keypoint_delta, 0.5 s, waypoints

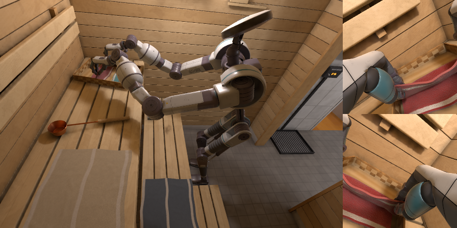R -441 709 1315, -38 93 1, -92 -38 10, 0, tips 20 44 154, 30 64 155, 6 62 155. L -462 708 1112, -36 93 9, 93 36 -10, 0, tips 20 -47 154, 30 -66 156, 6 -65 154. Base. Camera 1230, 8 69 72, 99 -11 0

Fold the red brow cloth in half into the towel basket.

R506509499t502512497i499490496m500496498 L507509498t502487496i499512496m500502499 B500500500
